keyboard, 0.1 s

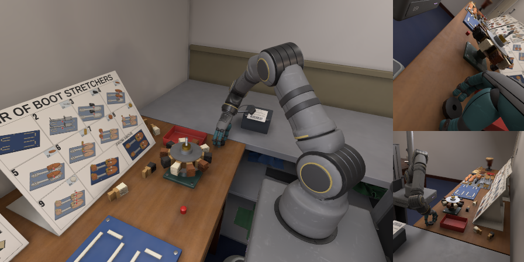R 127 470 686, 0 100 0, -62 0 -79, 42, tips 13 12 104, 20 67 106, 5 66 105. Base. Camera 486, 3 53 85, 100 -6 0

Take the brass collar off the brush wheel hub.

> r9 s1
